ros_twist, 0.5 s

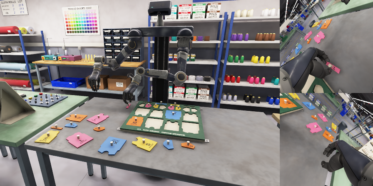R 432 -419 121, 0 0 -100, 100 0 0, 22, tips 15 28 124, 23 65 125, 6 66 125, -10 40 66, -22 39 60. L 433 -165 42, 0 0 -100, -87 50 0, 21, tips 15 -28 125, 23 -65 125, 6 -65 125, -10 -41 66, -21 -39 60. Base. Camera 1535 224 513, -91 -25 -33, -26 97 -1

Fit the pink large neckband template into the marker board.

right_twist: {linear: {x: 0.000, y: 0.000, z: 0.000}, angular: {x: 0.00, y: 0.00, z: 0.00}}
right_gripper: {position: 0.022}
right_thumb: {thumb_x: 0.000, thumb_y: 0.000, thumb_z: 0.000}
right_index: {index_x: 0.000, index_y: 0.000, index_z: 0.000}
right_middle: {middle_x: 0.000, middle_y: 0.000, middle_z: 0.000}
right_ring: {ring_x: 0.000, ring_y: 0.000, ring_z: 0.000}
right_little: {little_x: 0.000, little_y: 0.000, little_z: 0.000}
left_twist: {linear: {x: 0.000, y: 0.001, z: -0.038}, angular: {x: 0.00, y: 0.00, z: 0.00}}
left_gripper: {position: 0.011}
left_thumb: {thumb_x: 0.000, thumb_y: -0.009, thumb_z: 0.001}
left_index: {index_x: 0.000, index_y: 0.006, index_z: 0.000}
left_middle: {middle_x: 0.000, middle_y: 0.009, middle_z: 0.001}
left_ring: {ring_x: 0.000, ring_y: 0.000, ring_z: 0.000}
left_little: {little_x: 0.000, little_y: 0.000, little_z: 0.000}
cmd_vel: {linear: {x: 0.000, y: 0.000}, angular: {z: 0.000}}
